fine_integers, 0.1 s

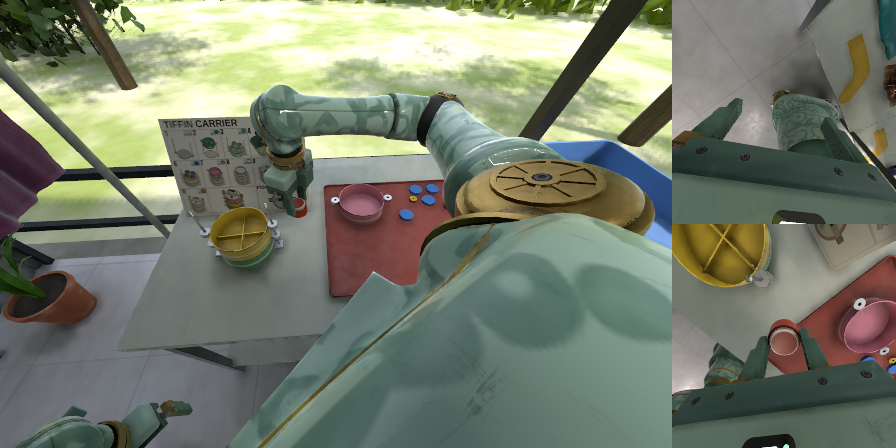R 419 -279 998, 0 0 -100, 30 -96 0, 43. L 343 218 769, 0 0 -100, 0 -100 0, 110. Base. Head -50 52. Camera 109 -58 1385, 40 -47 -78, -76 -65 0
41913,-27889,99825,31026,4688,68,4253,34285,21775,76920,-31403,0,12,11000,0,0,0,-8662,8993

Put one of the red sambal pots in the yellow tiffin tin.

43706,-22865,100280,31061,4692,112,3889,34294,21779,76912,-31413,-1,7,11000,-3,4,0,-8660,8993
